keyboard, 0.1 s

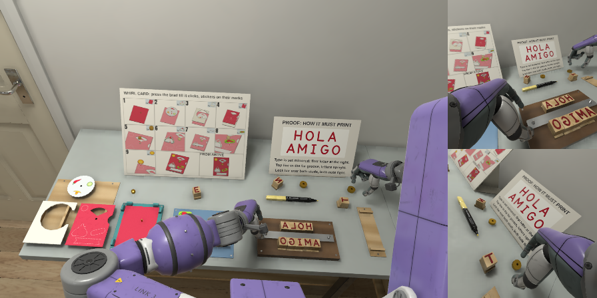R 490 834 606, -3 100 -2, -44 0 90, 25, tips 15 18 124, 15 73 125, 6 44 74, -10 40 66. L 143 817 443, 47 88 -3, -4 -1 -100, 28, tips 16 -16 125, 15 -74 125, 6 -43 74, -10 -40 66. Base. Camera 894, 3 74 67, 100 -5 0

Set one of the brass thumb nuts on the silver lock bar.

R> d1 w1 index 0 3 1 L> x3 thumb 0 -2 0 index -2 -6 1 middle 0 0 2 ring 0 0 2
